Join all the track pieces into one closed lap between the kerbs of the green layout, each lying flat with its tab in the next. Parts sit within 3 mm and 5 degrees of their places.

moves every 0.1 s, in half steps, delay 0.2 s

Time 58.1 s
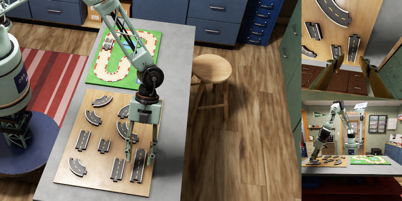C547 R505794447493587451599501487066e441632522

hold
hold
hold
hold
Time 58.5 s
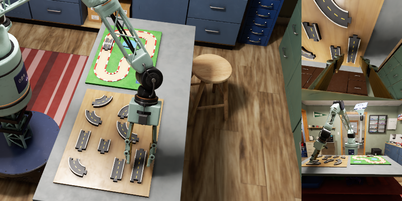C547 R505796447493587451599500487066e441632522

R500508500
R500518500
R500524500
R500524500500498500469
R500518500
R500510500
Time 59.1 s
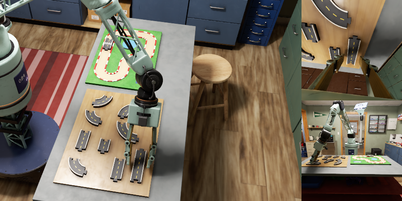C547 R505799447493587451599500487066e442634521

R500502500
hold
hold
hold
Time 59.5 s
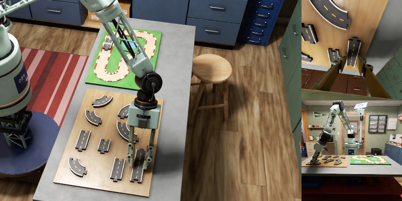C547 R505801447494587451599500488043e443636521

hold
R500490500
R499480502500502500500
R495468515500510500500
R490464530500518500500
R485468548500526500500
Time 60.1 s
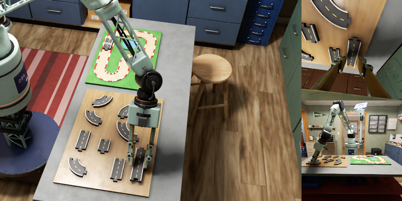C547 R504798447493587451599500487043e442634521

R479474558501534503500
R477482566501538503500
R477484570501540503500
R476486570501540503500
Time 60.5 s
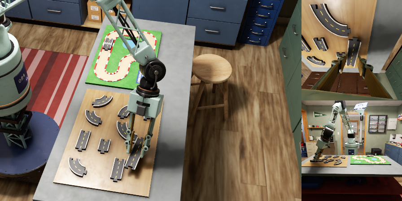C547 R501792457485587453595499467043e442630527

R476488570501540503500
R476490570501542503500
R476490570501542503500
R476492568503540503500
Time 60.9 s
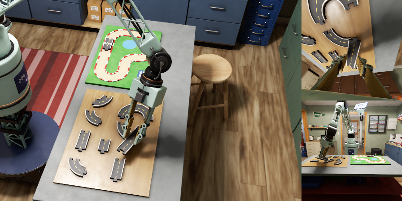C547 R496789472472587459582498442043e443629534

R476492568503540503500
R476494570504540501500
R476494570502542501500
R476494570502542501500
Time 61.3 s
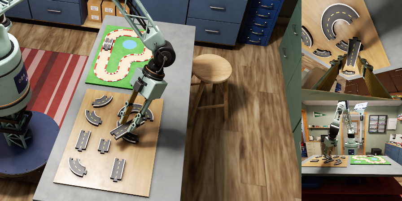C547 R491787487462587469562499421043e445629538

R476494570503540503500
R476494570503540503500
R476496570504542501500
R476496570504542501500
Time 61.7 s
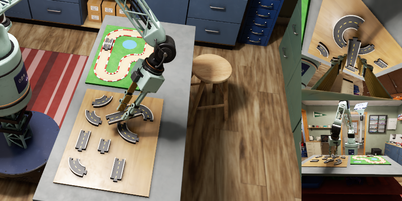C547 R486786501455587480537499407043e445628542

R477496570504540501500
R477496570504540501500
R476496570504542501500
R476496568504542501500
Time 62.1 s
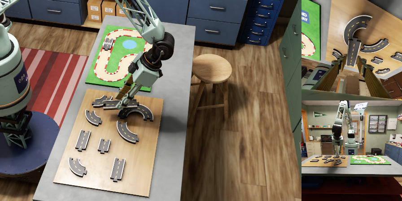C547 R481785516451587494510499400043e444626543

R476496568504542501500
R476498570504540501500
R476498570502540501500
R477498570502542501500
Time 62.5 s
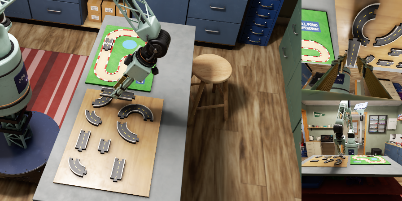C547 R476784530452587508481499402043e442623545

R478498569504542499500
R478498569504540499500
R476498568504540499500
R476498568502542501500
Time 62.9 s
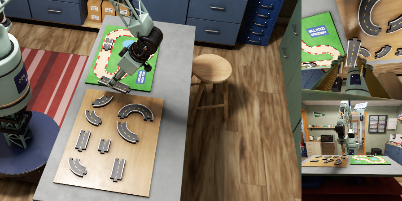C547 R472784545456587522454499411043e438619547

R476498568502542501500
R476500570503540499500
R477500570504540499500
R476500568504540499500
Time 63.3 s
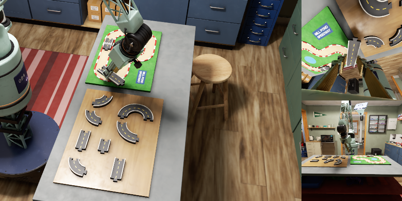C547 R467784560464587533430499428043e433613549

R478502569502540501500
R478502569502540501500
R478502569502540501500
R476504568503540499500
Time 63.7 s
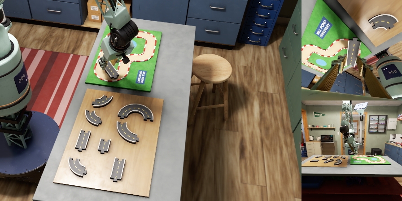C547 R462784574476587542413499451043e427608552

R476504570503540499500
R476508570503540499500
R479508567502540501500
R479512567502538501500
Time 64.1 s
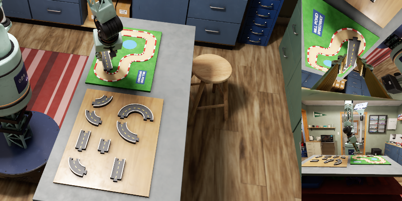C547 R457785589489587547402500478043e422603558

R477516564502536501500
R482524551502530501500
R487530536502522501500
R492530518502512501500
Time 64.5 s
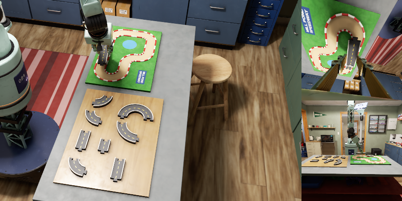C547 R453788603502587548400500505043e420600565

R496526507
R498518499
R500510500
R500504500500500500500
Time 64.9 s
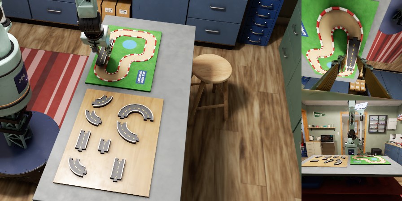C547 R452794606506587549401500513043e425604568

R500502500
hold
R498502499
hold
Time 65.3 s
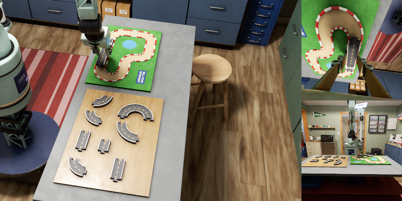C547 R452795606506587549401500513043e427605567

hold
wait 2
R499500502
R500502506
R499504508
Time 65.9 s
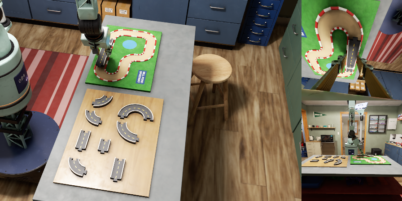C547 R452795606506587549401500513043e427605567

R500504506
R501504503
R499504502
R499506502
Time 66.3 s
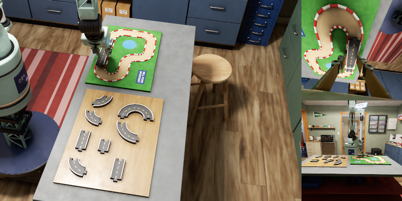C547 R452796608506587549401500513043e428606568

R499508502
R500510500
R500512500
R500510500
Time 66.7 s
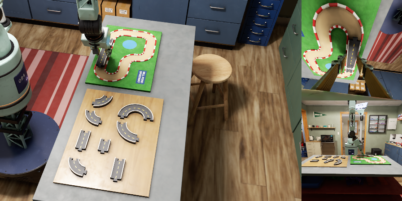C547 R452798608506587549401500513043e429607568

R500506500
R500504500500500500522
hold
hold
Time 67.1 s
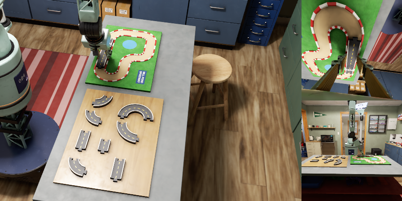C547 R452800608506587549401500512043e432609568

hold
hold
hold
hold
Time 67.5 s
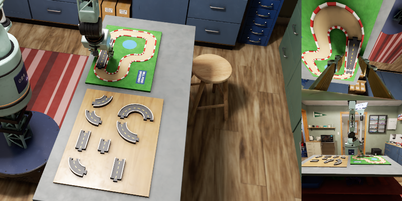C547 R452800608506587549401500512065e432609568

hold
R500490500
R501478498
R506464487500506500500
R515456471499514502500
R525454447497524501500
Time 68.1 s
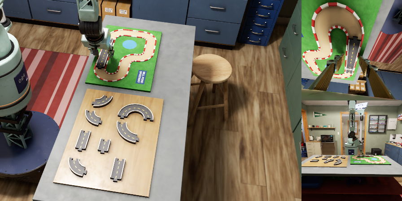C547 R452798608506587549401500513066e430607568

R535462429497532501500
R543472419496538499500
R546478416496540499500
R544482413496540499500
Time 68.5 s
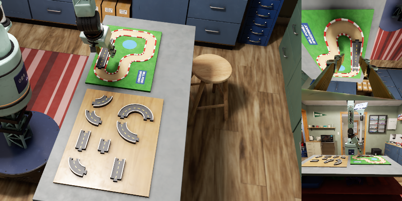C547 R456789598513588546404499528066e419600563

R546486410496540499500
R548488410494540498500
R548490408494540498500
R549494406496542499500
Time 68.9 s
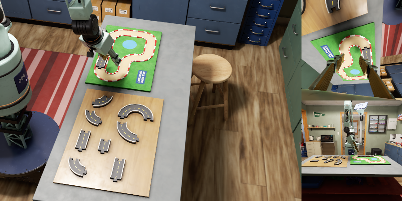C547 R466785580525588540416500554066e413597554

R552496403496542499500
R552498403496540499500
R550502403496540499500
R553506401498542499500
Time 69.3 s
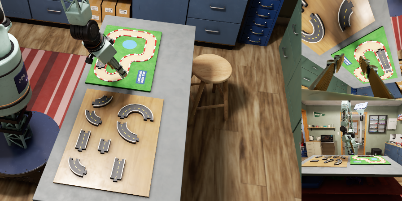C547 R476783560536589530435500576066e411597547

R553508399498542499500
R553516399499540497500
R549524406497538497500
R540534427497530497500
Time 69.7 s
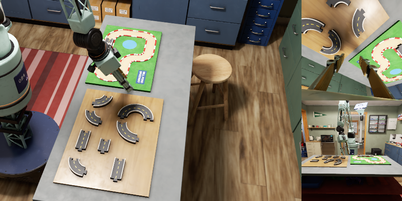C547 R486785539542589519460499592066e412599540

R528540450497520497500
R517536474497512497500
R507526492
R502514501
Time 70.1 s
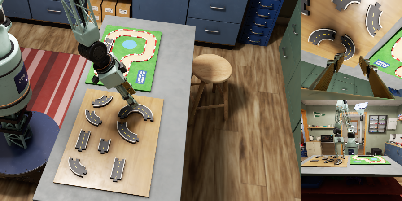C547 R494792524545588511479498598066e418606533

R502508501
hold
hold
hold
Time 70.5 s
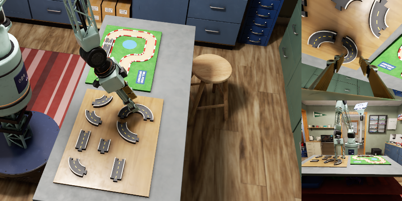C547 R495796523547588509482500598066e422609531

R500508500
R500518500
R500524500
R499522502500500500471
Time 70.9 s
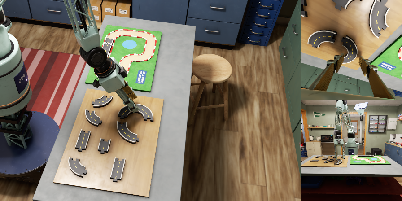C547 R495796523547588509482500598066e422610531

R498516499
R500510500
R500504500
hold
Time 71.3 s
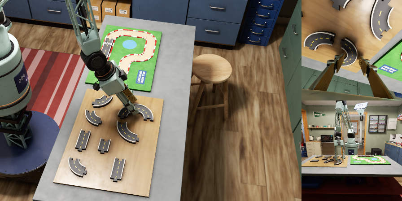C547 R495801523547588509482500598059e425613530

hold
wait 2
R500492500500500500490
R499480502500498500500
R496468505500492500500
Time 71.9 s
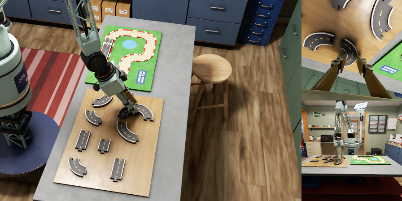C547 R495801523547588509482500598044e426613530

R495464509500482500500
R493468515500474500500
R491474520500466500500
R489482522502462501500
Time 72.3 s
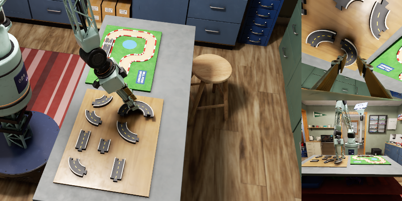C547 R494796524546588511476500597044e421609531

R487484521502460501500
R487486521502460501500
R489488522502462501500
R489490522502462501500
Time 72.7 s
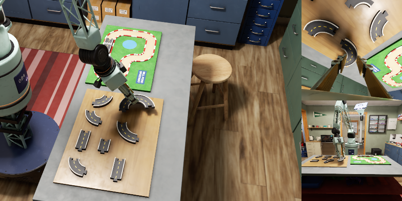C547 R492791528541588522451500587044e418607530

R489490522500460500500
R486490523500460500500
R488492524502462501500
R489492522502462501500
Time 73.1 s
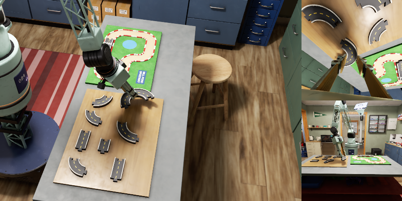C547 R490788533533588533429500570044e417607529

R489494522502462501500
R489494522500462500500
R488496524500460500500
R488494524500460500500
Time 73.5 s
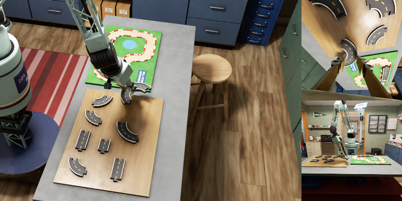C547 R487787537522588541412500547044e419608529

R489496522502462501500
R489494522502462501500
R489496522502462501500
R488496524500460500500
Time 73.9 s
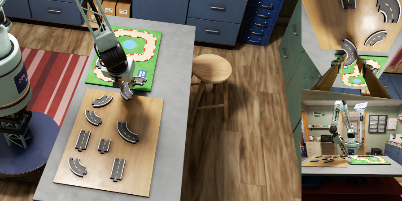C547 R484786542509588546402500520044e422610531

R489496522500462500500
R489496522500462500500
R487498521502462501500
R489498522502462501500
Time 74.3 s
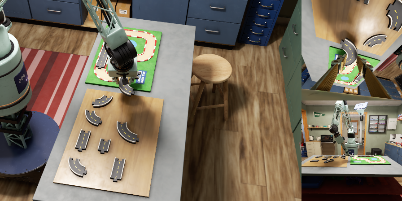C547 R482785547496588547400500492044e426612534

R489498522500460500500
R488498524500460500500
R489498522500462500500
R487498521500462500500
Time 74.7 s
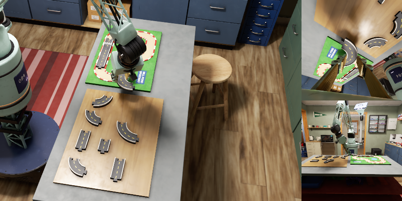C547 R480784551483588544407500464044e430614538

R489498522499462502500
R489500522499462502500
R489502522499462502500
R487502521500460500500
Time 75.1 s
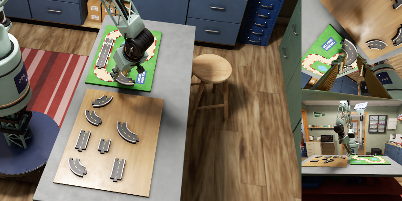C547 R477784556472588537421500439044e433615545

R489500522500462500500
R489500522500462500500
R489502522500462500500
R489504522500462500500
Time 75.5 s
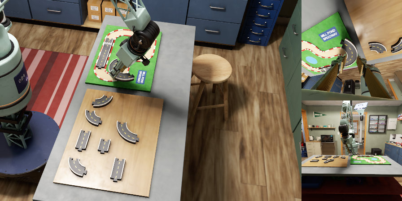C547 R474784560462588527442500419044e437616553

R489504522500462500500
R489504522499460502500
R489504522499460502500
R489506522500462500500
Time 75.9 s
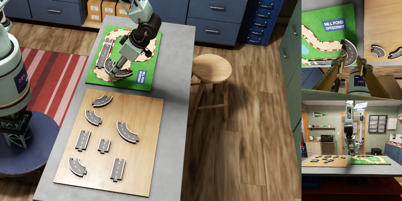C547 R472785565456588516466500406044e439616562

R489510522500462500500
R489512520500462500500
R489516520500464500500
R491524516500470500500
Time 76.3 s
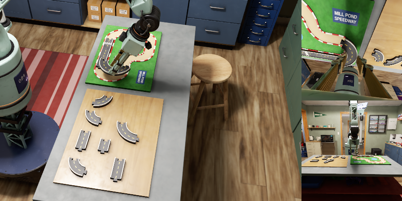C547 R470787569453588502495500400044e440617571

R494530513500478500500
R498530508
R497526501
R499518497
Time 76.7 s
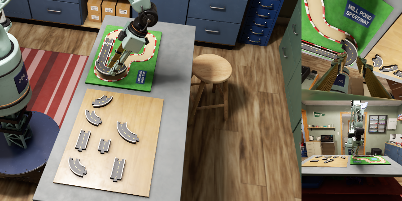C547 R468792573453588491517499402044e442618579

R500508500
R502502501
R500502500
R500502500
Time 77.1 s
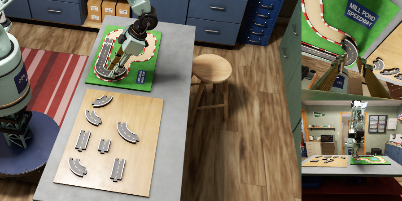C547 R468796573453588491518500402044e444621580

hold
hold
R500500500500498500500
R499502504
R499504508
